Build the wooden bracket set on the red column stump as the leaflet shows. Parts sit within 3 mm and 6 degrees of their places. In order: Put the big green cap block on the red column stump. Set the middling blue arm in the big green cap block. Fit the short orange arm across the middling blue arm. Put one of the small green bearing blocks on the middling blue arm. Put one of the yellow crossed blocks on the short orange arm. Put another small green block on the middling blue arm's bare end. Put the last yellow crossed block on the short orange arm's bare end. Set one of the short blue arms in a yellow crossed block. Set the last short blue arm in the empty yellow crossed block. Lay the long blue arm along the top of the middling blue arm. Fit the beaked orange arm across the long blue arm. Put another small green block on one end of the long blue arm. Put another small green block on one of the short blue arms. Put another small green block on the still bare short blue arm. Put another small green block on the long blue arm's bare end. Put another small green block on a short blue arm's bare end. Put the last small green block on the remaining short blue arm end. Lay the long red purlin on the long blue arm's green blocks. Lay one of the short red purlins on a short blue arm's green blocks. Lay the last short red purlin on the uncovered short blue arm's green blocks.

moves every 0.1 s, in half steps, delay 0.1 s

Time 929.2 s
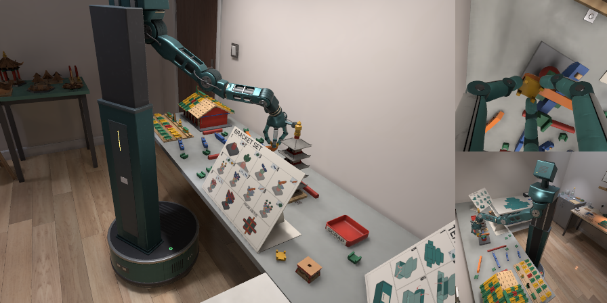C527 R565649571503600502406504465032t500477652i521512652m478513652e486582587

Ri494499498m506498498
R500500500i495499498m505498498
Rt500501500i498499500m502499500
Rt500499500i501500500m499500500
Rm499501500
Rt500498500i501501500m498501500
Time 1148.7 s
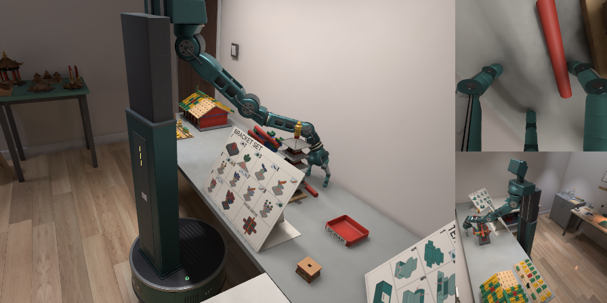C527 R608677537500600499412501547102t500447659i557533657m449530657e530600556

R499504502502500501500t500520499i495497500m514492500
Rt500521497i495497500m514492499
R497504500t500522495i495497499m514492498
Rt500522493m514492498
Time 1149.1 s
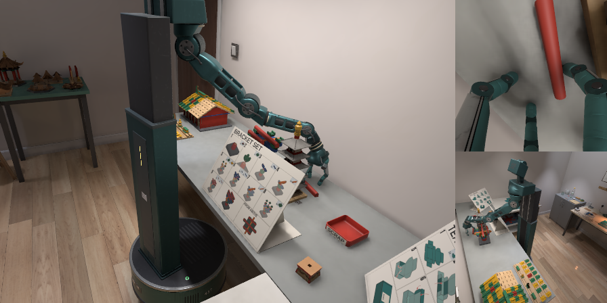C527 R608677537501600500412500547074t500469658i552530657m462522658e530600556

Rt500517493i500500498m498501498
Rt500505497i496498498m506496497
Rt500498501i495497499m511494498
Ri494496499m509495499
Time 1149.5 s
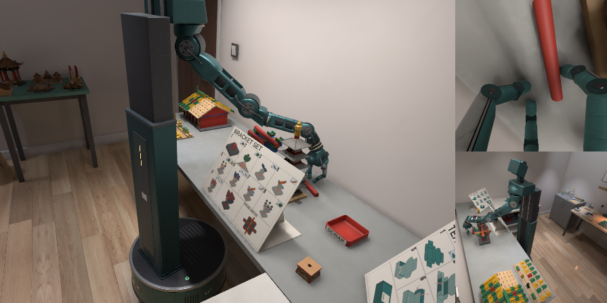C527 R607678537500600500412500547048t500490651i547527654m472516655e530600556

Rt500497501i494497498m508496499
Rm508495498
Rm508495499
Rm507496499
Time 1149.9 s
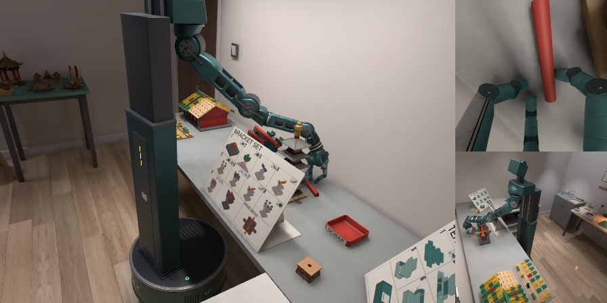C527 R607678537500600500412500547039t500486652i541524653m481511654e530600556

hold
hold
Ri493496500
Ri493496502
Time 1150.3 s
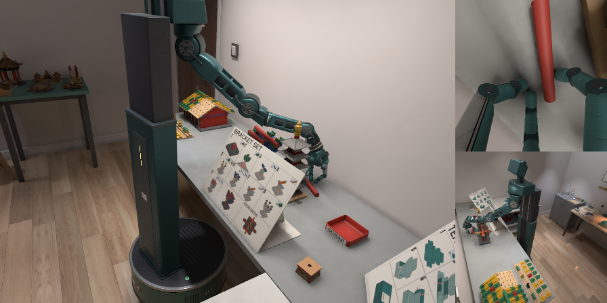C527 R607678537500600500412500547033t500486652i540523652m488507653e530600556

hold
Ri493496501
Ri491495500
Ri491495499
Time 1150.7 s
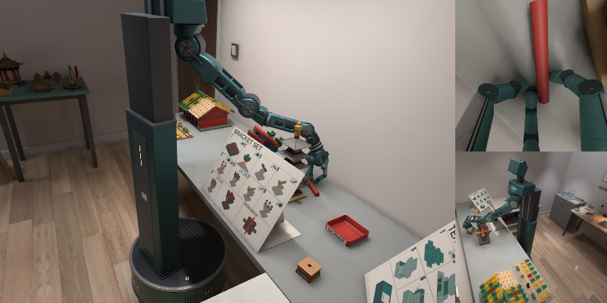C527 R607678537500600500412500547027t500486652i532519654m488507652e530600556

Ri491495499
Ri491495499
Ri491495499
Ri491495498
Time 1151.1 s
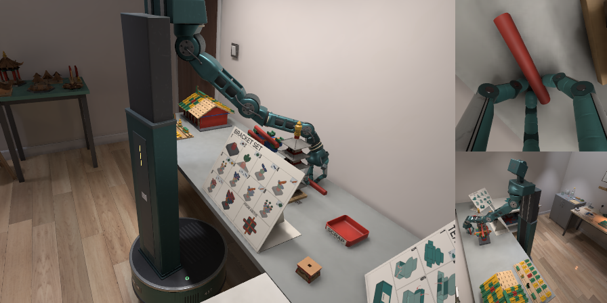C527 R607678537500600500412500547019t500486652i523513653m488507653e530600556

Ri490494497
Ri489494496m500500499
R498500503i488493495
R495500513500504500500
R487500526500506500500t500502500m502499499
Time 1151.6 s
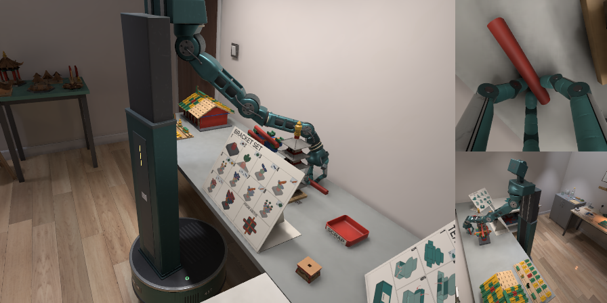C527 R607678537500600500412500547018t500485652i520512653m487507652e530600556

R487500533500506500500
R484500536500506500500
R485500532500506500500
R487500526500506500500
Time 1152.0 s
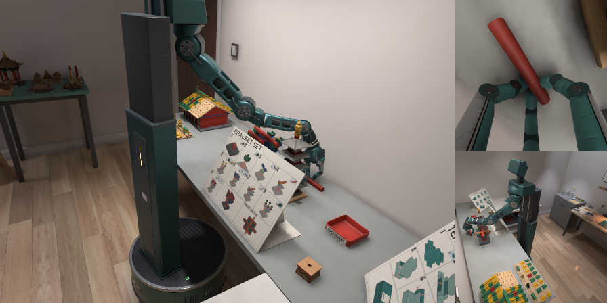C527 R605678544500600500414500551018t500486653i520511653m487508652e525605560

R493500515
hold
hold
Rt500491499i507504500m494504500
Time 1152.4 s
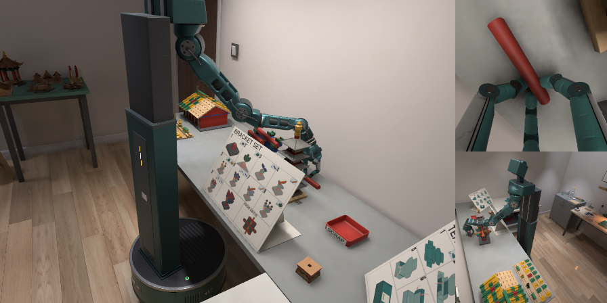C527 R603678547500600500415500553018t500486653i520511653m487508652e523608562

Rt500493498i506504499m494503499
Rt500493498
Rt500494499i506504499m496502500
Rt500498501i503502500m499501501
